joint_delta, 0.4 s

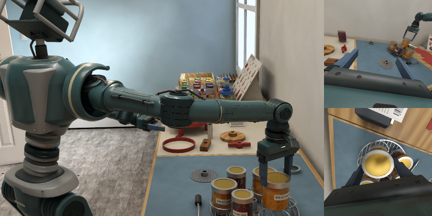R joints 112 94 -120 62 -87 82 82, 295 -712 158, 0 0 -100, -92 40 0, 82. L joints 59 19 -89 80 9 14 -128, 499 -145 167, 24 -97 -9, -97 -25 1, 108. Torso joints 463. Base. Camera -719 -1131 699, 74 61 -28, 63 -78 -5

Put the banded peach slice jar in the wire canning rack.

R494505498500504488510491 L499501501500500501499500 B500500500
